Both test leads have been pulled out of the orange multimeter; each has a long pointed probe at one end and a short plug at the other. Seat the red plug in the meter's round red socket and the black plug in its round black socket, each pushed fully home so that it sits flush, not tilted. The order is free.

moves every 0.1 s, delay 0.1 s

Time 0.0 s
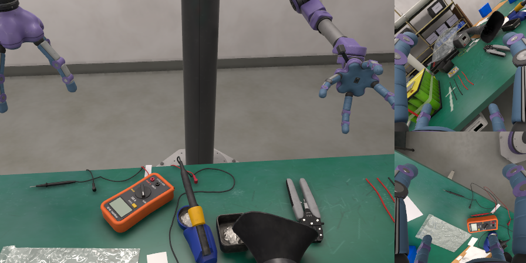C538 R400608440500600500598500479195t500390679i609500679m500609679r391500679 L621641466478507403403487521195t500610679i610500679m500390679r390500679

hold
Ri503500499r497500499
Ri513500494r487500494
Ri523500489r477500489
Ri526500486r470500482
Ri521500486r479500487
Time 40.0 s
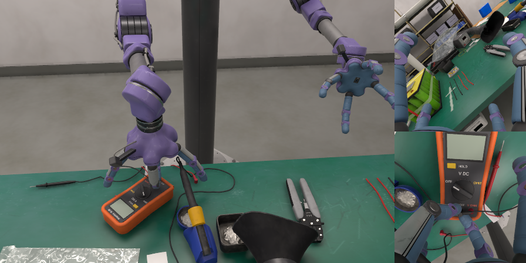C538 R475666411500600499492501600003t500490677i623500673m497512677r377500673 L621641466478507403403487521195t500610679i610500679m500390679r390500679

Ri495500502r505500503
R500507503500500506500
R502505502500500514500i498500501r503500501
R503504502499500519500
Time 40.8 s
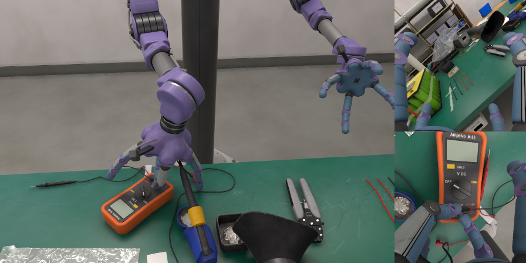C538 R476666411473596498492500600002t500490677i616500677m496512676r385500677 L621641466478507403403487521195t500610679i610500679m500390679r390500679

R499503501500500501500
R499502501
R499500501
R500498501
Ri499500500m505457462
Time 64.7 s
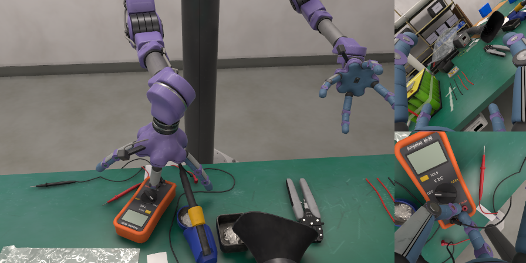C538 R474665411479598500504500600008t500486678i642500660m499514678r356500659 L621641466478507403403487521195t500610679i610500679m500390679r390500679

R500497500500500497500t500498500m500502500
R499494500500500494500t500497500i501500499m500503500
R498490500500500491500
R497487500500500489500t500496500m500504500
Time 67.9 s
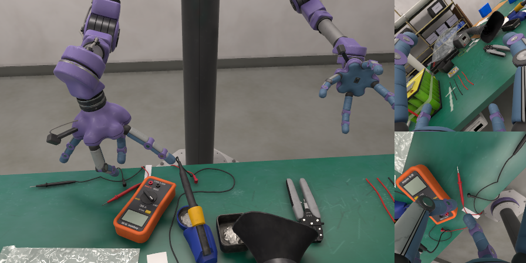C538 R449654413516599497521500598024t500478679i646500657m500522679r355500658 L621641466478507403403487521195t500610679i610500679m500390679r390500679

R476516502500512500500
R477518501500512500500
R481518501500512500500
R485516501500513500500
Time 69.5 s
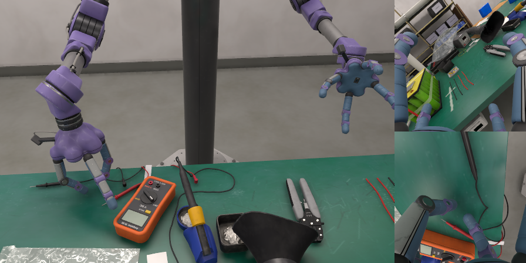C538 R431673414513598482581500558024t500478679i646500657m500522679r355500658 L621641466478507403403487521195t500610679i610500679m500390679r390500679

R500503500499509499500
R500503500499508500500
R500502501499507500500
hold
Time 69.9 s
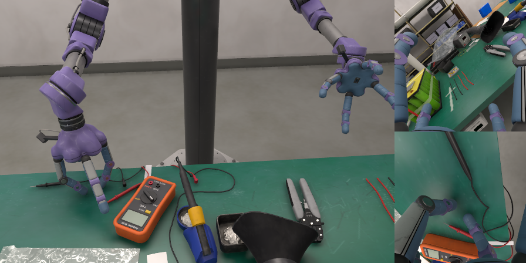C538 R431675414511597479588500547024t500478679i646500657m500522679r355500658 L621641466478507403403487521195t500610679i610500679m500390679r390500679

hold
hold
R510492502t500503499i499500501m500496498r500500501
R521485505499501499500t500511494i495500505m500484491r503500503
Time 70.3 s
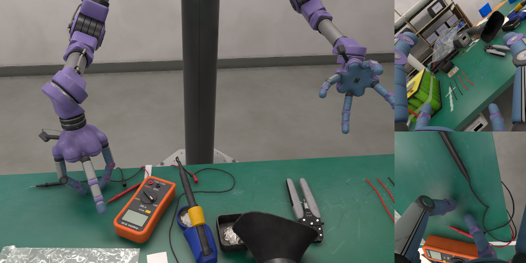C538 R431675414511597479589500545024t500478679i646500657m500522679r355500658 L621641466478507403403487521195t500610679i610500679m500390679r390500679

R534480507499502499500t500506497i499500501m500492496r501500501
R542479509500503499500t500511494i495500504m500484491r506500505
R546480509500503498500t500516490i494500505m500478485r508500506
R547483510499503498500t500516490i492500506m500478485r508500506
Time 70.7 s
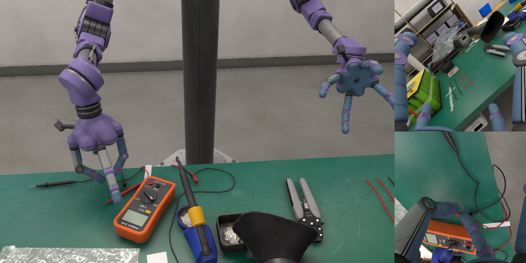C538 R447666418511597477591499542000t500490673i642500661m500506670r358500661 L621641466478507403403487521195t500610679i610500679m500390679r390500679

R548487511499503498500t500489506i505500495m500515509r494500495
R549490511499504498500m500516509
R549493511499505497500t500490505
R550496512499505497500
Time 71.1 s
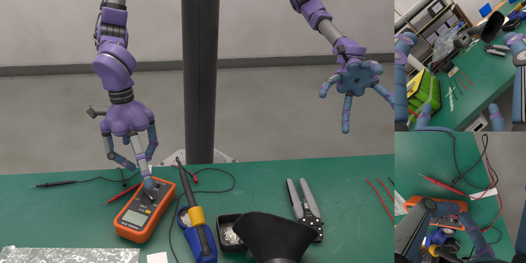C538 R467660423513596474593497537015t500482678i644500659m500517677r355500659 L621641466479507403403487520195t500610679i610500679m500390679r390500679

R550499512499505497500t500499500
R550502511499505497500t500500501m500500501
R549506508498506497500
R547509504498506497500t500501500
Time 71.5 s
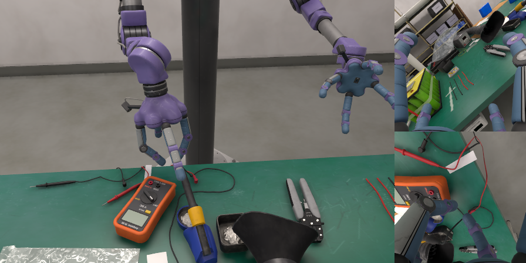C538 R488660427515595471595494529021t500480679i646500657m500520679r354500658 L621641466479507403403487520195t500610679i610500679m500390679r390500679

R536509499499505497500
R522507495499503498500
R510504495
hold
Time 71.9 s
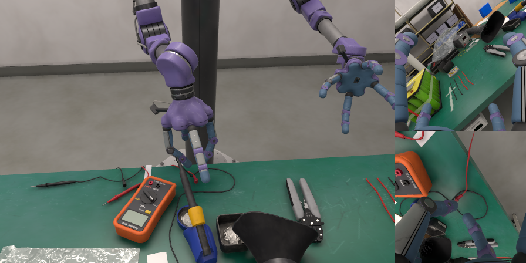C538 R502664427516594469597491523019t500481679i646500657m500520679r354500658 L621641466479507403403487520195t500610679i610500679m500390679r390500679

hold
hold
R502507496500500501500
R504514491500501502500
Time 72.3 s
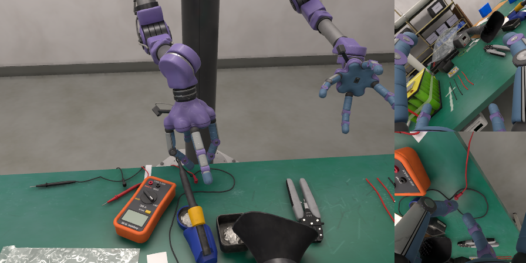C538 R502664426516594469597491523019t500481679i646500657m500520679r354500658 L621641466478507403403487521195t500610679i610500679m500390679r390500679

R502517491499501502500
R500515493499501502500
R497513496499501502500
R496511497499501502500
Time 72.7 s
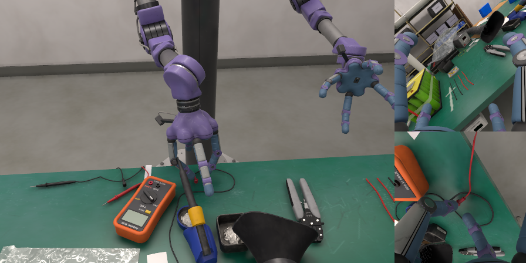C538 R503671423513594468597495522019t500481679i646500657m500520679r354500658 L621641466478507403403487521195t500610679i610500679m500390679r390500679

R495510500
R497507501500500501500
R499504501500500501500t500499500
R500502500
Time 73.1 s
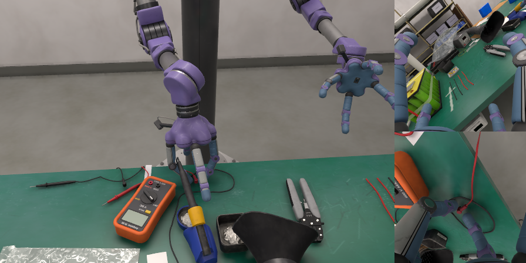C538 R501675423511594467598496522019t500481679i646500657m500520679r354500658 L621641466478507403403487521195t500610679i610500679m500390679r390500679

hold
hold
Rt500500501
hold
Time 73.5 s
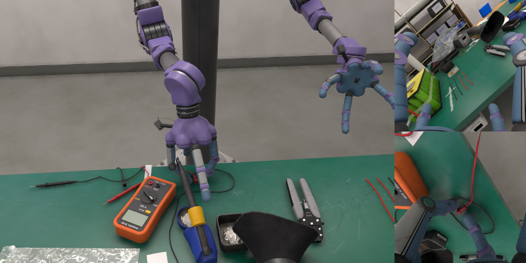C538 R501675423511594467598497522020t500480679i646500657m500520679r354500658 L621641466478507403403487521195t500610679i610500679m500390679r390500679

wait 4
Rt500499500
Rt500506500m500494500
hold
Rt500506499m500494499
Rt500506499m500493499
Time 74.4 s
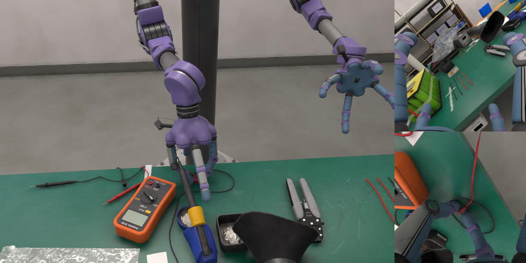C538 R501675423511594467598497522009t500486679i646500657m500515679r354500658 L621641466478507403403487521195t500610679i610500679m500390679r390500679

Rt500506500m500496500
Rt500508496i499500501m500488494r502500502
Rt500516490i497500503m500476485r508500506
Rt500523484i494500505m500465476
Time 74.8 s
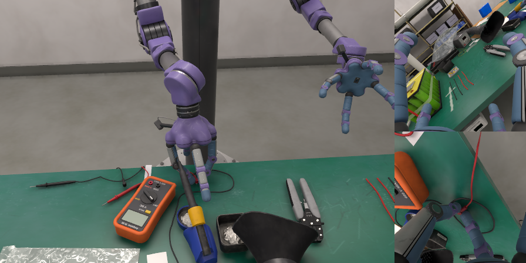C538 R501675423511594467598496522004t500489679i645500658m500513680r357500660 L621641466478507403403487521195t500610679i610500679m500390679r390500679

Rt500523485i492500506m500466476r508500506
Rt500523485i492500506m500466476r508500506
Ri492500506r508500505
Ri492500505r508500505
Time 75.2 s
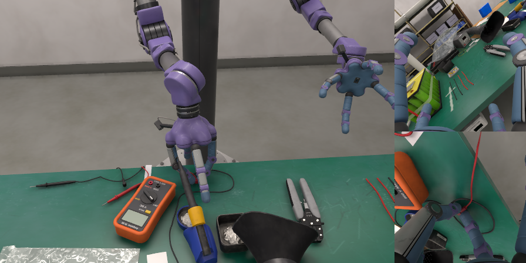C538 R501675423511594467598497522003t500489679i635500665m500512679r368500668 L621641466478507403403487521195t500610679i610500679m500390679r390500679

Ri492500505r508500505
R500499501i492500505r508500505
R498490506i493500504r509500505
R496480512500499501500i493500504r509500504
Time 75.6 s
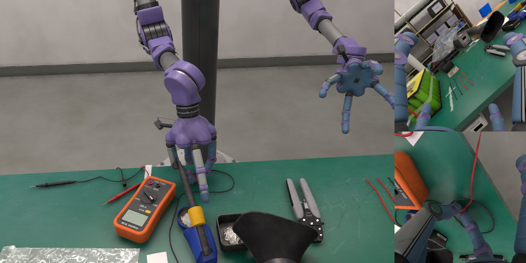C538 R501673424511594467598497522002t500489679i625500672m500512679r378500674 L621641466478507403403487521195t500610679i610500679m500390679r390500679

R492469515t500521487i493500504m500470479r507500503
R487463515500498501500t500522486m500468478
R481461510t500523485i494500503m500467476
R475463503500498501500m501467476
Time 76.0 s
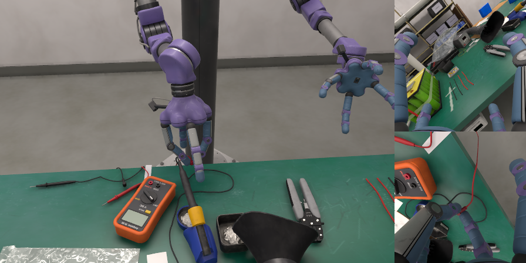C538 R496658429510594467597498524001t500490679i618500675m498511679r384500677 L621641466478507403403487521195t500610679i610500679m500390679r390500679

R469470494501497501500m503468477
R464477486501497501500
R461489479501498501500
R462501476500498501500t500521487i499500501m504471480
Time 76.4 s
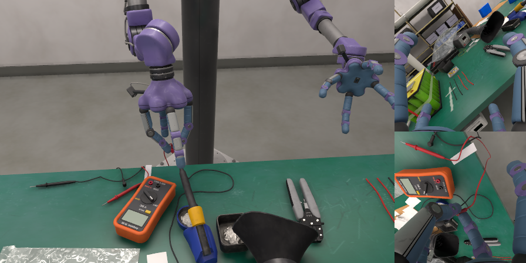C538 R481649424510594467596499527001t500490679i616500677m497511679r384500677 L621641466478507403403487521195t500610679i610500679m500390679r390500679

R469515474t499515491i498500501m504479487r502500501
R477524474t499512493m504482490
R487524480500499500500t500515491i499500500m504479487r501500501
R495518489t500517489i501500500m504476484
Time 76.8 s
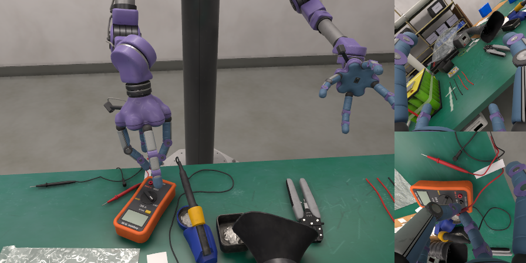C538 R471656415510594468596499529002t500489679i614500677m498511679r386500677 L621641466478507403403487521195t500610679i610500679m500390679r390500679

R500510496t499519488m503472481r499500500
Rt499518489m503474483
Rt500512493i498500501m504483490r501500500
Ri499500500r501500500
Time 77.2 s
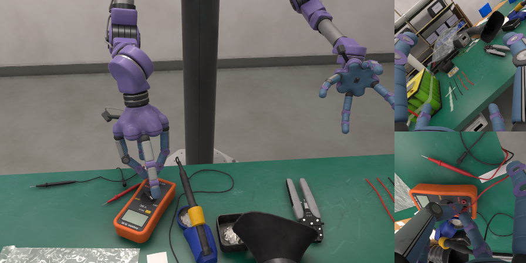C538 R471659413510594468596499529002t500490679i615500677m498511679r385500678 L621641466478507403403487521195t500610679i610500679m500390679r390500679

Rt499512493
Rt499512493r499500500
hold
hold
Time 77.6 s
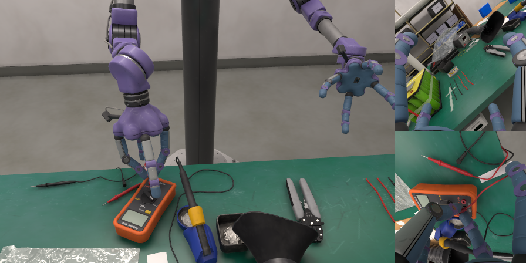C538 R471659413510594468596500529003t500489679i614500677m499511679r385500677 L621641466478507403403487521195t500610679i610500679m500390679r390500679

hold
hold
hold
hold
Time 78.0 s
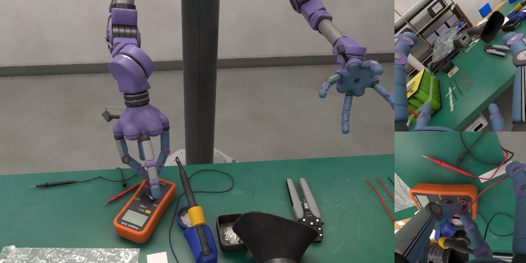C538 R471659413510594468596500529003t500489679i614500677m499511679r385500678 L621641466478507403403487521195t500610679i610500679m500390679r390500679

hold
hold
hold
hold
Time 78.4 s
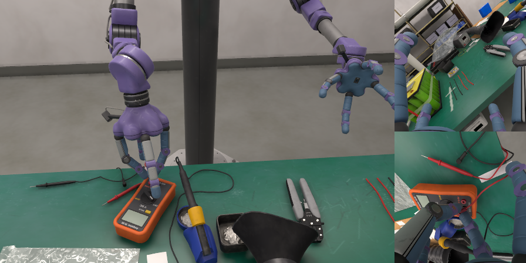C538 R471659413510594468596500529003t500489679i614500677m499511679r385500678 L621641466478507403403487521195t500610679i610500679m500390679r390500679

hold
hold
hold
hold
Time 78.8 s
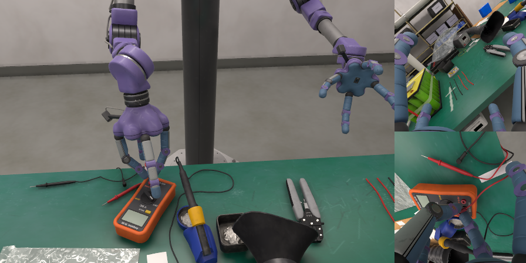C538 R471659413510594468596500529003t500489679i614500677m499511679r385500678 L621641466478507403403487521195t500610679i610500679m500390679r390500679

hold
hold
hold
hold
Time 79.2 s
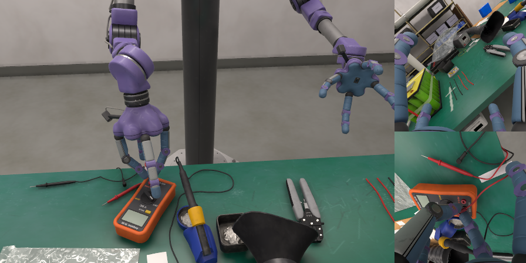C538 R471659413510594468596500529003t500489679i614500677m499511679r385500678 L621641466478507403403487521195t500610679i610500679m500390679r390500679

hold
hold
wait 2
R500502500
R500504502
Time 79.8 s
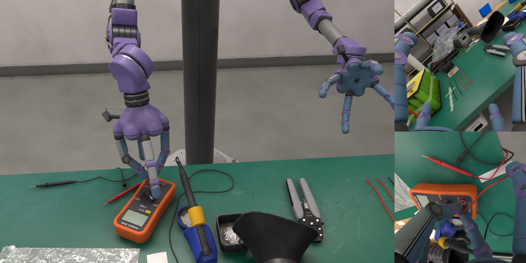C538 R471659413510594468596500529003t500489679i614500677m499511679r385500678 L621641466478507403403487521195t500610679i610500679m500390679r390500679

R500505503
R500505503
R499505503
R499505503t499512493i501500500m505483490
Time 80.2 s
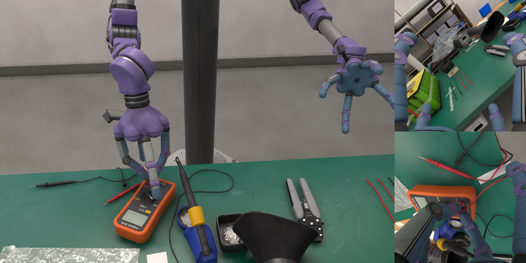C538 R471662414510594468596499529003t500489679i614500677m499511679r385500678 L621641466478507403403487521195t500610679i610500679m500390679r390500679

R499505501t499512494
R500505500t499512494m504483490
R501505499t499512493m502483490
R501504499
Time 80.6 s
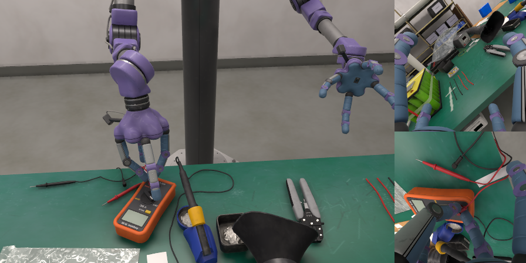C538 R471664414510594468596500529002t500489680i616500677m502511679r385500678 L621641466478507403403487521195t500610679i610500679m500390679r390500679

hold
R500503500t499514492m500480488r500500499
R500500500t499517490m500475484r499500499
Rt499517490
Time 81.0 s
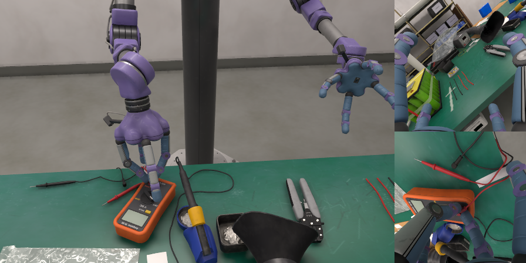C538 R471664414510594467596500529002t500490679i616500677m501511679r385500677 L621641466478507403403487521195t500610679i610500679m500390679r390500679

Rt499517490r499500500
Rt499517489
hold
hold
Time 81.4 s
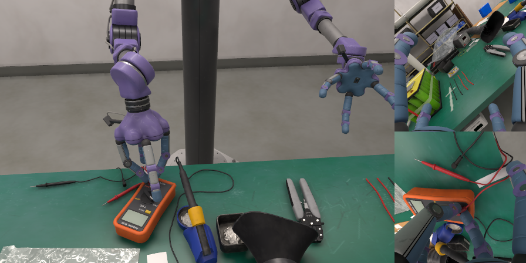C538 R471664414510594468596500529001t500490679i616500677m501511679r384500677 L621641466478507403403487521195t500610679i610500679m500390679r390500679

R500499500504500502500t500511494i498500501m500483490r503500501
R500498499508500503500i499500500m499483490r502500501
R501498499507500502500t500512493m500481489r501500500
R500500500t500512493m500483490r499500500
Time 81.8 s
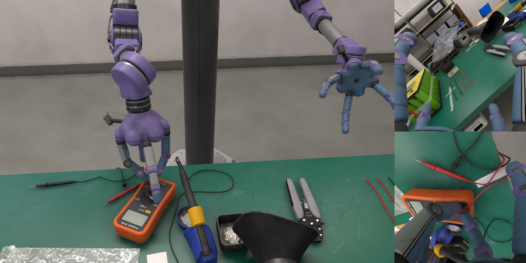C538 R471664414508596474596500529002t500490680i614500678m500511679r386500678 L621641466478507403403487520195t500610679i610500679m500390679r390500679

R500501500
Ri501500500
hold
hold
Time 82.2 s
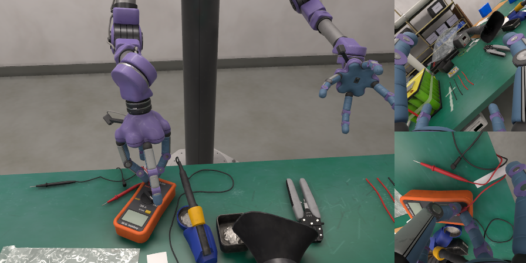C538 R471664414508597476596500529002t500490680i615500677m500511680r385500677 L621641466478507403403487521195t500610679i610500679m500390679r390500679

R500501501
hold
hold
R499501500
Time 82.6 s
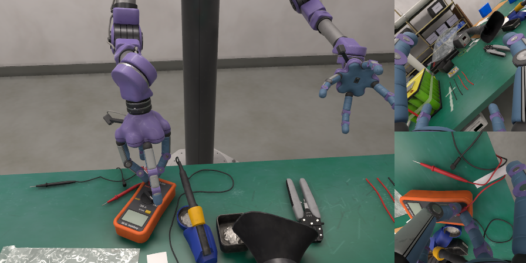C538 R471664414508597475596500529002t500490680i615500677m500511679r385500678 L621641466478507403403487521195t500610679i610500679m500390679r390500679

R499501499
hold
R501501499t500513492m500482489
Rt500515491m500478487
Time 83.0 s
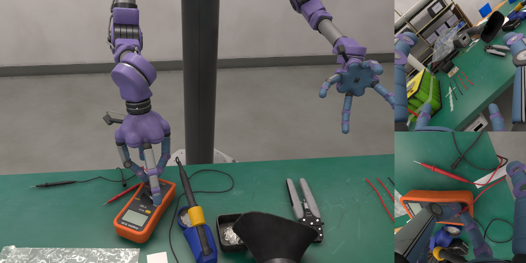C538 R471664414508597475596500529002t500490680i615500677m500511679r385500678 L621641466478507403403487521195t500610679i610500679m500390679r390500679

R501501500t500517489m500475484
R500501501t500519488m500472481
Rt500521486m499470478
R499501501t500523485m500467476
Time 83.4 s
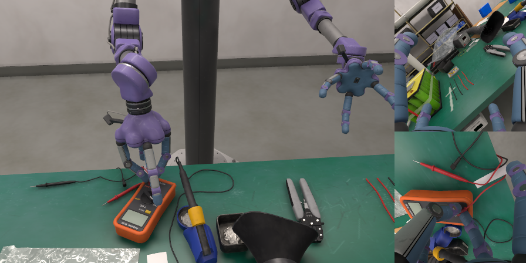C538 R471664414508597475596500529001t500490679i615500677m500511679r385500678 L621641466478507403403487521195t500610679i610500679m500390679r390500679

R499501500t500520486m500470479
R500502499t500514491i498500500m500479487r502500500
Rt500511494m500484491
Rt500513492i499500500m500481488r500500499
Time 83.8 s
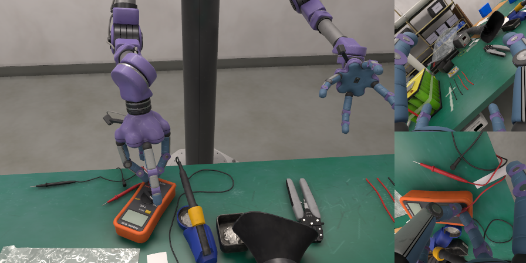C538 R471664414508597475596500529001t500490679i614500678m499511679r386500678 L621641466478507403403487521195t500610679i610500679m500390679r390500679

Rt500516490i502500500m500478485
Rt500518488m500475483
Rt500521486m500471479r499500500
R500500500t500523485m501468477
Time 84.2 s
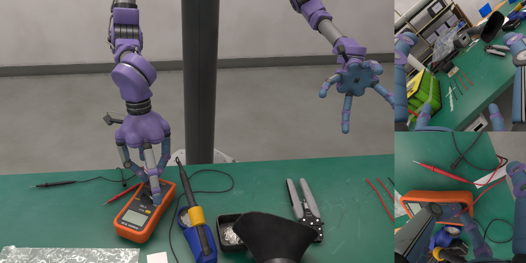C538 R471664414508597475596500529001t500490679i616500677m499511679r386500677 L621641466478507403403487521195t500610679i610500679m500390679r390500679

R501499500
R501500500t500520487m501471480
Rt500514491i499500500m500479487r502500501
Rt500513492m500481488r501500501
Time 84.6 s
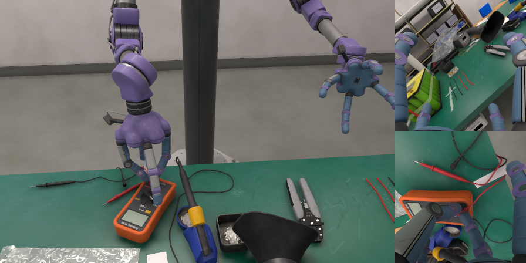C538 R471664414508597475596500529001t500490679i616500678m499511679r385500677 L621641466478507403403487521195t500610679i610500679m500390679r390500679

R500501501t500511494m500484491
Rm501484491
R499500500r499500499
Rt500514492i501500499m501481488
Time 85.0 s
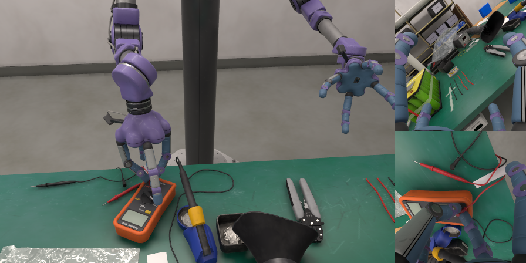C538 R471664415508597475596500529002t500490679i614500678m499511679r386500678 L621641466478507403403487521195t500610679i610500679m500390679r390500679

R499501499t500512493m501482490r500500499
R500501499m501483490
Rt500512493m501482489
R501501500t500515491m501479486r499500500
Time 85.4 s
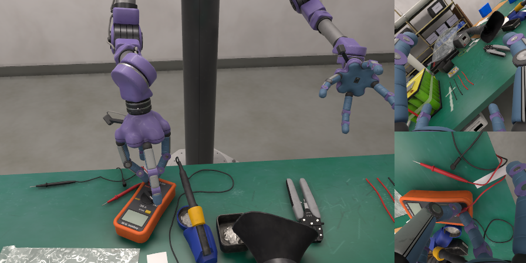C538 R471664414508597475596500529002t500490679i615500677m499511679r386500677 L621641466478507403403487521195t500610679i610500679m500390679r390500679

Rt500517489m501476484
R501501501t500519488m501473482
R500501501t500521486m501471479
R499501501t500523485m501468477
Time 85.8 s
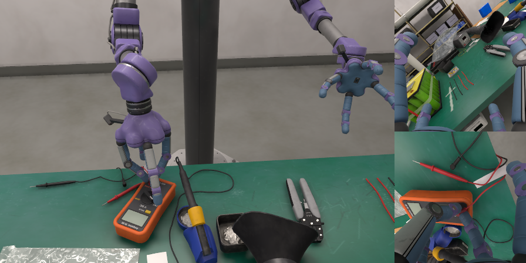C538 R471664415508597475596500529001t500490679i615500677m499511679r385500677 L621641466478507403403487521195t500610679i610500679m500390679r390500679

hold
R499500499
R499500498
R500501498
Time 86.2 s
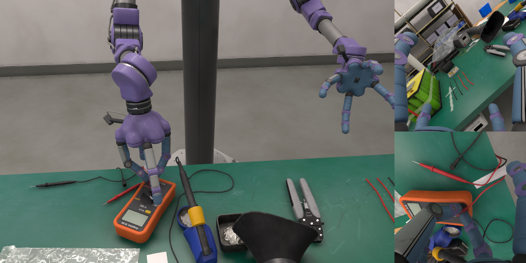C538 R471664414508597475596500529001t500490679i615500677m499511679r385500677 L621641466478507403403487521195t500610679i610500679m500390679r390500679

R501501499
R502501500
R502501501
R501501502
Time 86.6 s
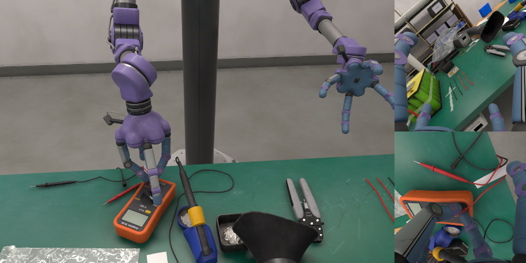C538 R471664414508597475596500529001t500490679i615500677m499511679r385500677 L621641466478507403403487521195t500610679i610500679m500390679r390500679

R500501502
R499501501
R498501499
R499501499
